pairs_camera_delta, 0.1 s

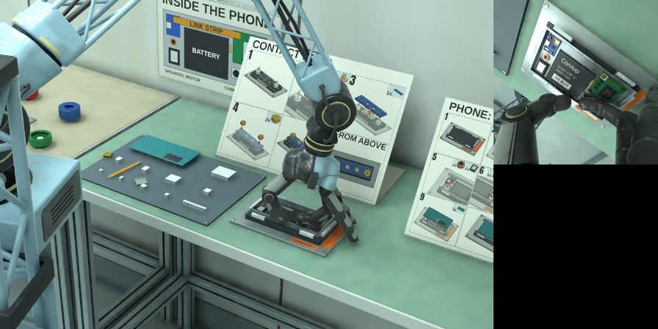R 97 117 1716, -24 84 49, 97 22 10, 11, tips 0 -20 158, 30 125 157, 0 15 157, -30 125 157. Camera 975, 3 -87 -49

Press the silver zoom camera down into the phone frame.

position x=-3 y=+5 z=+3 rotation rx=-0.1 ry=-0.3 rz=+0.5 grip=+6 thumb thumb_x=+0 thumb_y=+0 thumb_z=+0 index index_x=+0 index_y=+0 index_z=-1 middle middle_x=+0 middle_y=+6 middle_z=+7 ring ring_x=+0 ring_y=+0 ring_z=+0
